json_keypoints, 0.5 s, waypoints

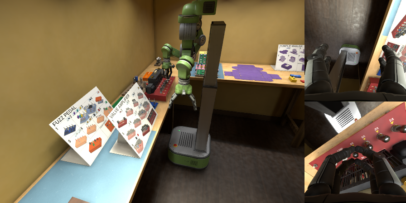R 261 40 151, 0 0 -100, 50 87 0, 0, tips 18 -6 146, 18 7 146, -18 4 145, -18 -9 147. L 44 574 204, 0 0 -100, 99 12 0, 126, tips 18 74 147, 18 -74 147, -18 -74 147, -18 74 147. Base. Camera -44 1382 722, 28 -81 -51, -95 -30 -4
{"right": {"points": [261.0, 39.8, 271.1, 255.7, 31.5, 151.1, 265.7, 48.8, 151.1], "thumb": [18.5, -6.1, 145.9], "index": [18.4, 7.0, 145.9], "middle": [-18.4, 4.0, 145.0], "ring": [-18.4, -8.9, 146.7]}, "left": {"points": [43.7, 574.0, 323.6, 116.5, 582.6, 203.8, -28.6, 565.6, 203.5], "thumb": [18.4, 74.0, 146.6], "index": [18.4, -74.1, 146.5], "middle": [-18.4, -74.1, 146.5], "ring": [-18.4, 74.1, 146.5]}, "base": [0.0, 0.0, 0.000]}

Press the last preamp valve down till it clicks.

{"right": {"points": [279.0, 31.8, 270.0, 284.7, 4.4, 150.7, 298.8, 51.7, 150.7], "thumb": [18.5, -22.2, 146.3], "index": [18.4, 22.0, 146.8], "middle": [-18.4, 22.7, 146.2], "ring": [-18.4, -22.8, 146.9]}, "left": {"points": [43.4, 573.9, 323.3, 116.4, 582.6, 203.6, -28.7, 565.6, 203.1]}}
